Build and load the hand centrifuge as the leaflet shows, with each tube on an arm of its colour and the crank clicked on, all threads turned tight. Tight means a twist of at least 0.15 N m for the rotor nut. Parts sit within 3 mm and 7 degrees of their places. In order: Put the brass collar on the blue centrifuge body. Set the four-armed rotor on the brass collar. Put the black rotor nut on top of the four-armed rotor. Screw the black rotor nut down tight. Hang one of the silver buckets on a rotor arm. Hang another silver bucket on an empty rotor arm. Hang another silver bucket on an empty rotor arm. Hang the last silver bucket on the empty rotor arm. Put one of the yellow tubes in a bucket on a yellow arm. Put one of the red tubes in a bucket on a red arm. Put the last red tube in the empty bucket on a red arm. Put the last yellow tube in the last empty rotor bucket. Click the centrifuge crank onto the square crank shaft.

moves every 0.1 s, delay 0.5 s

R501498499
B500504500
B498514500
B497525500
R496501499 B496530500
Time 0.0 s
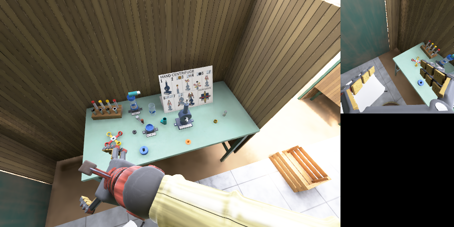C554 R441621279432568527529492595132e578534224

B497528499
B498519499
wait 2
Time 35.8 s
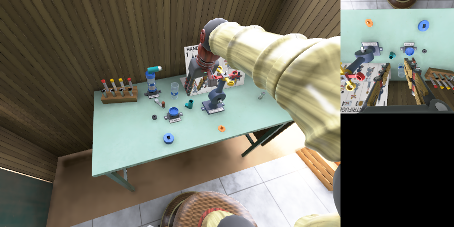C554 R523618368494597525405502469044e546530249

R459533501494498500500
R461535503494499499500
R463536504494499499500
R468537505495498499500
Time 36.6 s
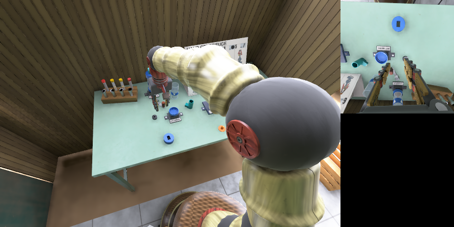C554 R486646368499600506406501465044e531538273

R501503498
hold
hold
R500499500
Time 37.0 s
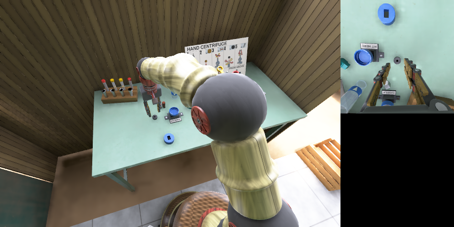C554 R477660369501600500407501464044e523546284

hold
R501498499
hold
hold
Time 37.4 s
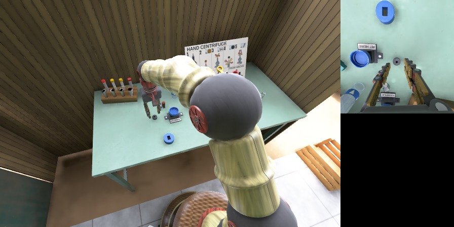C554 R477663369500600500407500464044e522547286

hold
R501505499
R502512499499501500500
R502516498
R502515499
R502512498
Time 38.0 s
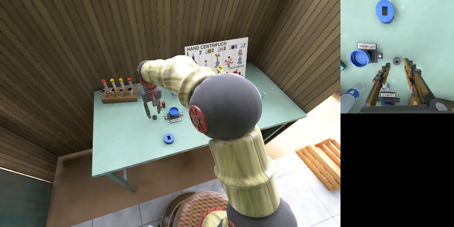C554 R477663369500600500407500464044e522547286

R501509498500500500474
R501505499
R501502499
hold
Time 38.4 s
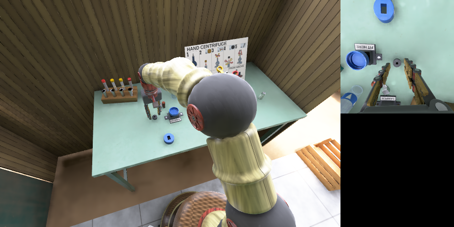C554 R477667369500600499407499464044e521549288

hold
R500498499
hold
hold
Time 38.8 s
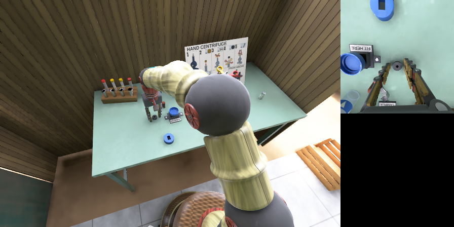C554 R477672369500600498407499464044e520550290

hold
R502487499
R504474500500499500500
R512461502500495500500
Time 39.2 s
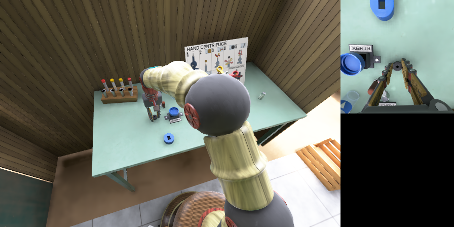C554 R477673369500600498407499464028e520550290

R521455504500491500500
R529453506500489500500
R533454507500489500500
R536457508500489500500
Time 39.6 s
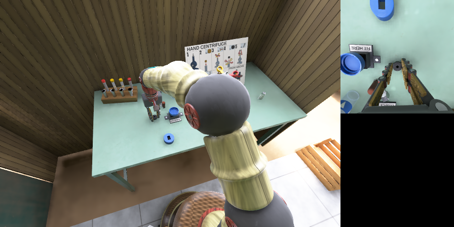C554 R478671369500600498407500464027e521550289

R538458508500488499500
R539460508500488499500
R539460509500489499500
R541461509500489499500
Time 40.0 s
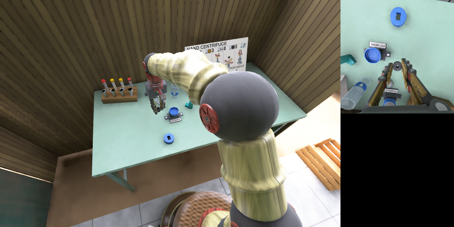C554 R485654371500600499411499454027e527544284

R542463509500488499500
R543464509500488500500
R543465510500489500500
R545466510500489499500
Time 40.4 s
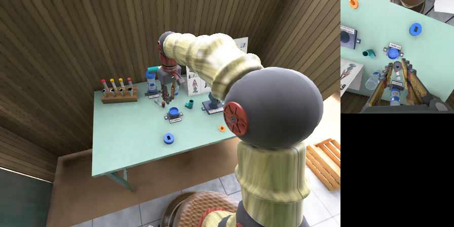C554 R501636375499600499420499439027e534540279

R545468510500489499500
R546470510500489499500
R548471510500488499500
R549474511500488500500
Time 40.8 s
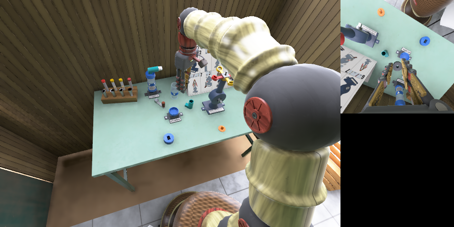C554 R518621379499600499432499427027e540537278

R550478511501489500500
R549487510501489499500
R545496509500490499500
R532505506500493499500
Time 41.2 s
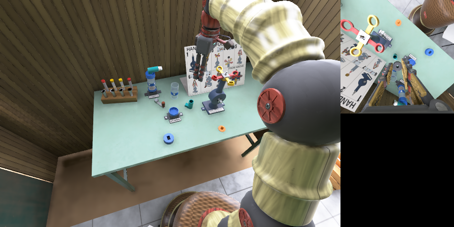C554 R537607384500600498445498416027e545537280

R517511503500496499500
R505508500
R501504498
R501501498
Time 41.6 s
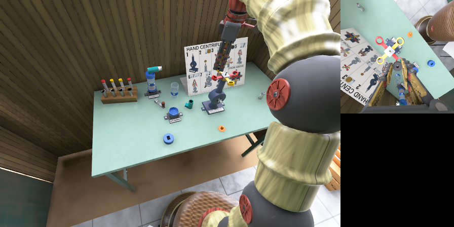C554 R558599389499600499460498408027e552539285

R501501498
hold
hold
R501498499
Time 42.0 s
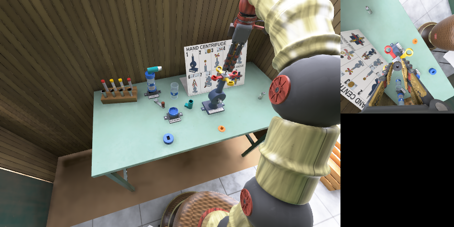C554 R566602391500600498467498406027e554541288

hold
hold
R501502498501500501500
R502506498
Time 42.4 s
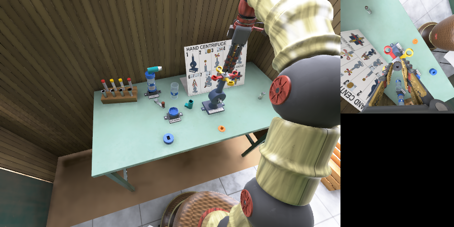C554 R566603391500600498467498406027e554541287

R502507498
R501507498
R500508499
R501505499
R501502499
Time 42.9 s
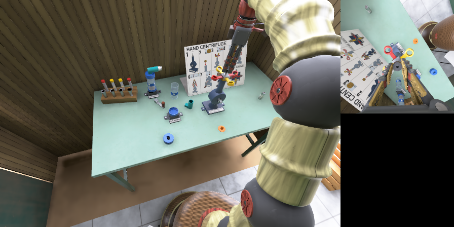C554 R567604391500600499467499406027e555541287

hold
hold
R501499499500521500500
R501499499500542500500
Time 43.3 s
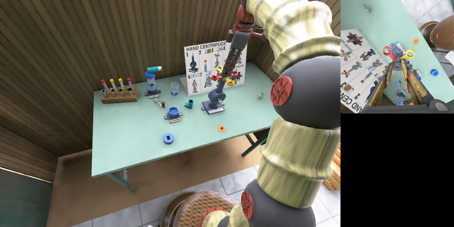C554 R567608391500600499467499406027e555541287

R501499499500551500500
R500499499500552500500
R500499499500553500500
R500499499500553500500
R500499499500553500500
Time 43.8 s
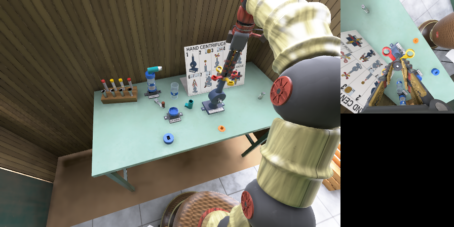C554 R567608391500600499457499410027e555541287

R500500499500552500500
R500500499500552500500
R500500499500553500500
R500500499500553500500
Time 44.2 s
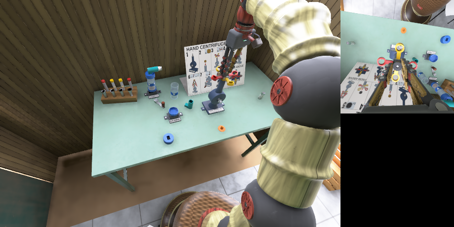C554 R567608391500600499407499464027e555541287

R500500499500552500500
R500500500500552500500
R500500500500553500500
R500500500500553500500
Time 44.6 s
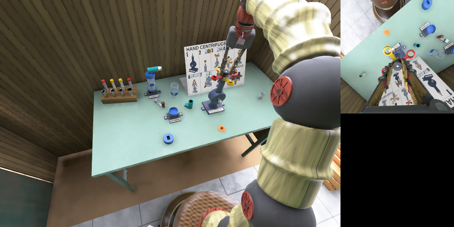C554 R567608391500600499408500539027e555541287

R500500500500552500500
R500500500499552500500
R500500500499553500500
R500500500500553500500
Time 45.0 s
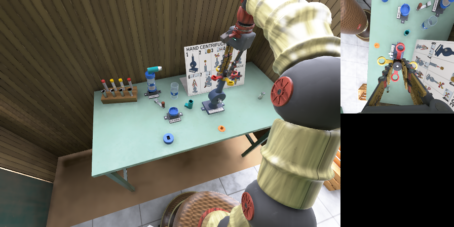C554 R566608391499600499461501592027e555541287

R500500500500552500500
R500500500500552500500
R501500500500549500510
R501500500500534500500
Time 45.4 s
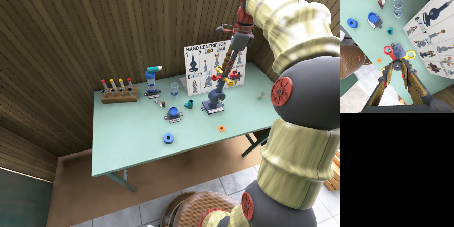C554 R566609391499600499536501593027e555541287

R501499500500517500500
hold
R501498498500497500500
R501497496501478500500
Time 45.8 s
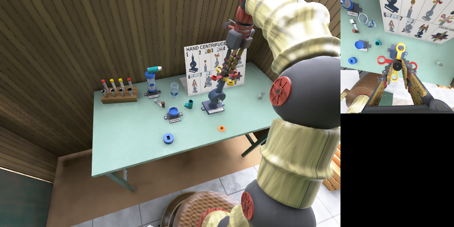C554 R566609391500600499591501542027e554541287

R501497497501457501500
R501498498500447501500
R501499499500445500500
R501499499501445500500
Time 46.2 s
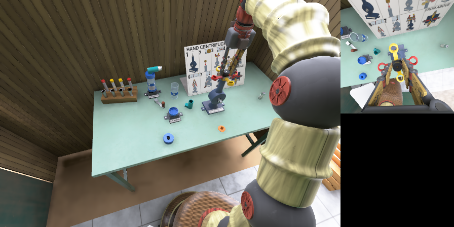C554 R566609391500600499599501511035e555541287

R501498498501445500500
R501498498501445500500
R501498499500445500500
R501498499500445500500
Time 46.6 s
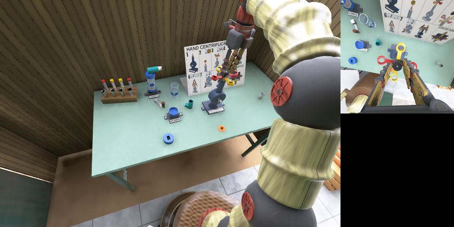C554 R566609391499600499581501559037e555541287

R501498499500445500500
R501498498501445501500
R501498498501445501500
R501499498501445500500
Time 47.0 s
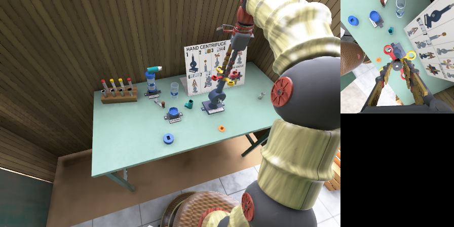C554 R567609391499600499512501599037e555541286

R501499499500445500500
R500498499500445500500
R501498499501445500500
R501498498501445500500
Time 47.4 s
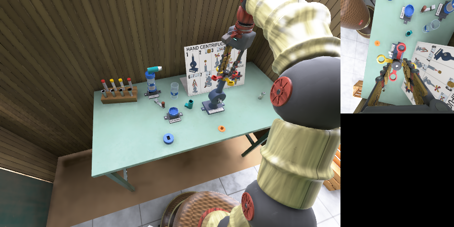C554 R567609391499600499436500577037e555541287

R501498498501445500500
R501498499501445500500
R501499499500445500500
R501499498500445500500
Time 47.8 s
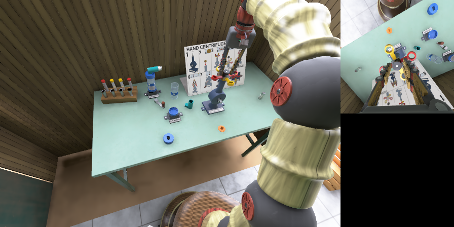C554 R566609391499600499400499506037e555541287

R500499498501445500500
R500498498501445500500
R501497499501445500500
R501498499501445500500
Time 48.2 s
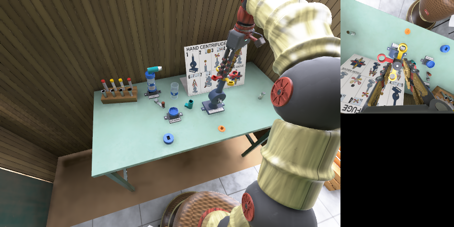C554 R567609391499600499428499431037e555541287

R501499499500445500500
R501498498500445500500
R501498499501449500481
R501498498501466501500
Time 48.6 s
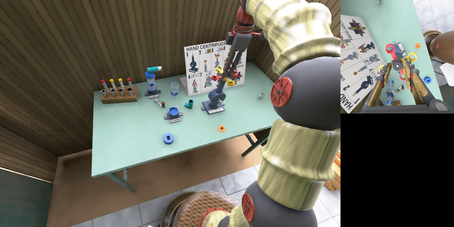C554 R566609391499600499501499400037e555541286

R500498498500484500500
R501499499500495500500
hold
hold
